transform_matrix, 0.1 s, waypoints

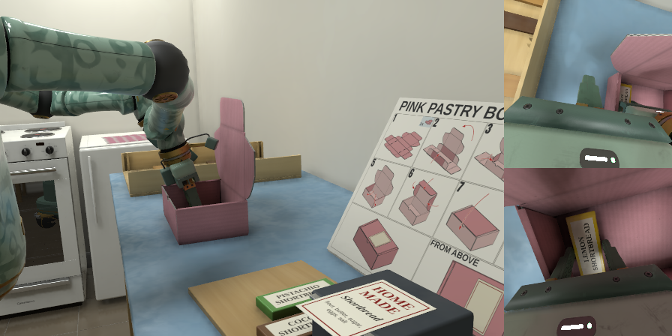R 512 79 21, 28 -6 -96, -21 -98 0, 52. L 559 202 120, 65 -15 -75, -22 -98 0, 0. Base. Camera 122 -868 317, 49 85 -20, 86 -50 -4
right matrix: 0.938 -0.210 0.275 0.512 -0.200 -0.978 -0.061 0.079 0.282 0.003 -0.959 0.021; gripper: 0.052
left matrix: 0.731 -0.218 0.647 0.559 -0.163 -0.976 -0.145 0.202 0.663 0.001 -0.749 0.120; gripper: 0.000
base: 0.000 0.000 0.000

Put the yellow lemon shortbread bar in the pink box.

right matrix: 0.941 -0.199 0.272 0.512 -0.190 -0.980 -0.063 0.079 0.279 0.007 -0.960 0.022; gripper: 0.051
left matrix: 0.738 -0.218 0.638 0.559 -0.165 -0.976 -0.142 0.202 0.654 0.000 -0.757 0.120
